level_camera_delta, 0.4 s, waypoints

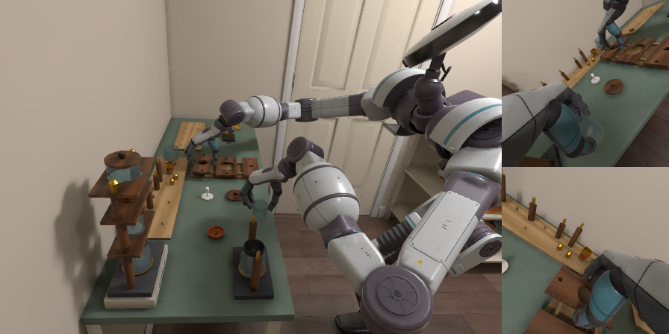R -162 635 1167, -1 100 1, -100 -1 -7, 67, tips 21 14 153, 34 102 155, 9 102 154. L 80 602 832, 0 100 -1, 97 0 -25, 47, tips 22 -23 153, 34 -90 155, 9 -91 155. Base. Camera 679, 4 49 87, 100 -8 0

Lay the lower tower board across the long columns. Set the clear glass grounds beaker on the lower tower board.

R551435374500500500486t501512499i500494500m500493499 L526388393499498499485t501487498i499507499m500507498 B500500500
